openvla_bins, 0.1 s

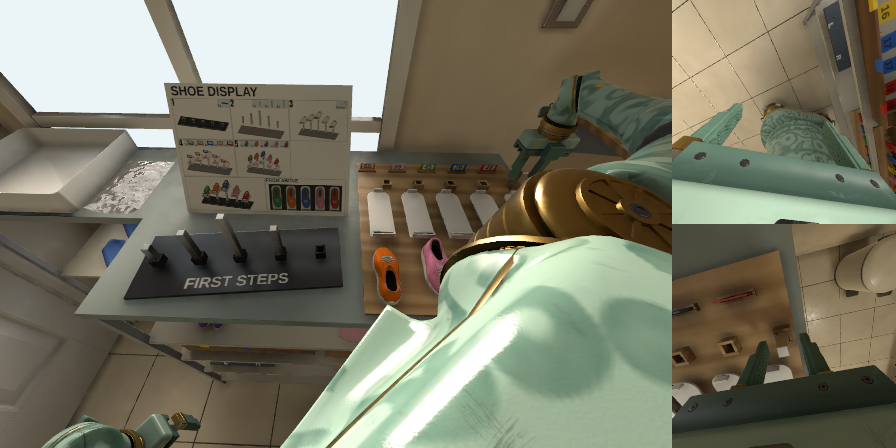R 504 -133 674, 0 65 76, 100 1 -2, 44. L -323 435 470, 0 65 76, 65 -58 50, 110. Base. Head -50 49. Camera 1301, 0 -65 -76

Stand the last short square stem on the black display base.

128 130 131 128 128 128 101 128 128 128 128 128 128 255 128 128 128 128 128
